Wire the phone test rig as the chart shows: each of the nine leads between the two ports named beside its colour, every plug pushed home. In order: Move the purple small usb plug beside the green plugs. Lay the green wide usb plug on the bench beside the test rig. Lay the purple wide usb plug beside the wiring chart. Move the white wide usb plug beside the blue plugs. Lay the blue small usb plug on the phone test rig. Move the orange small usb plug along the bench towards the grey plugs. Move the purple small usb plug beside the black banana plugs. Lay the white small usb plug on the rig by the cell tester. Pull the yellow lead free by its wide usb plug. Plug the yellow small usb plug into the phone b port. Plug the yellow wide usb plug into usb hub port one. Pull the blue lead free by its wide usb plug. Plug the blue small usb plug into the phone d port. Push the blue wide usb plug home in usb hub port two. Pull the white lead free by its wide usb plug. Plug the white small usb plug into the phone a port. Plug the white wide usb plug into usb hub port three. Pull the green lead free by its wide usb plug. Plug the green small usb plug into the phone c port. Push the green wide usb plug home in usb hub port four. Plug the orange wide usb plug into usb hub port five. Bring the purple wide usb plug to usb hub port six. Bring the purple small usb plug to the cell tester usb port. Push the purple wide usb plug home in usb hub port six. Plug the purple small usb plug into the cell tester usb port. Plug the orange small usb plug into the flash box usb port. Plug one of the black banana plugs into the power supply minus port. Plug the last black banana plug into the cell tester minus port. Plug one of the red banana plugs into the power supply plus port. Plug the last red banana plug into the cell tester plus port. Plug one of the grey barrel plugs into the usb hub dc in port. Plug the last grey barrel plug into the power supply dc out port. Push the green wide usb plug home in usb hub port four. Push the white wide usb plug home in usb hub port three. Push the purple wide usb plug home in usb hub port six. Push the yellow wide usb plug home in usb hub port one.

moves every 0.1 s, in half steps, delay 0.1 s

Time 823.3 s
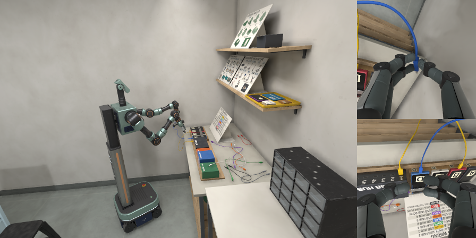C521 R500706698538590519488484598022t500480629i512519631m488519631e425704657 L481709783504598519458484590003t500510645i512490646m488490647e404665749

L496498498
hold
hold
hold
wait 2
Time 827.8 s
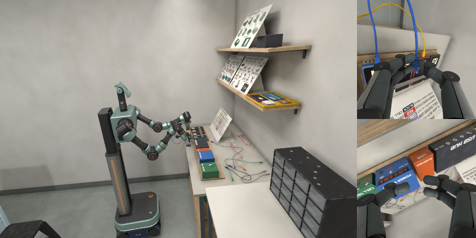C521 R511696611547585525517463591022t500480629i512519631m488519631e427702591 L507707723499580561484440578002t500510645i512491646m488490647e432683686

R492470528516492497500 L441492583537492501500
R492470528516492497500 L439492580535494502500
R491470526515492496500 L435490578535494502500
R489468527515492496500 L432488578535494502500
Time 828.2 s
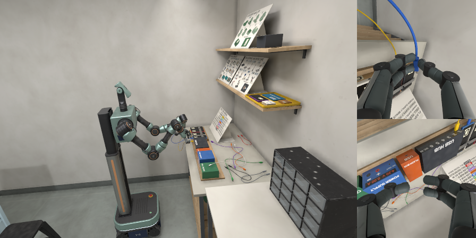C521 R509690617547580537511453588022t500480629i512519631m488519631e429702590 L494706741495562578481422560002t500510645i512490646m488490647e423694689

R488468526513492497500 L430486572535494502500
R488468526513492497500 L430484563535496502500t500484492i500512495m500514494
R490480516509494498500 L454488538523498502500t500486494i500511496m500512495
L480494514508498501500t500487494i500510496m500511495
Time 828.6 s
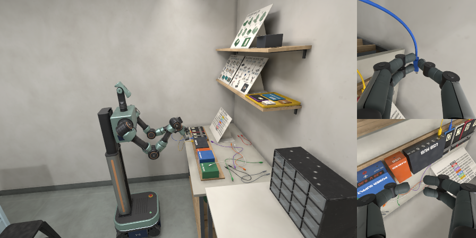C521 R507683622547575547505445583022t500480629i512519631m488519631e430701591 L480703755492541591480410539002t500510645i512491646m488490647e412704693

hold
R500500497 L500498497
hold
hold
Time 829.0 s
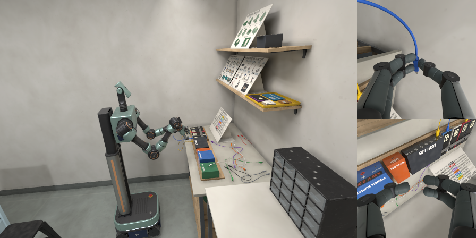C521 R507683623546575548505445583022t500480629i512519631m488519631e430701591 L480702756491540591480410538002t500510645i512490646m488490647e410705694

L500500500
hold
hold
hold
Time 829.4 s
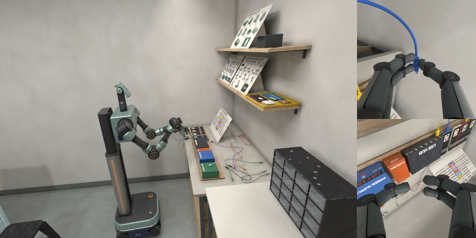C521 R507683623546575547505445583022t500480629i512519631m488519631e430701591 L480703756491540591480410538002t500510645i512490646m488490647e410705694

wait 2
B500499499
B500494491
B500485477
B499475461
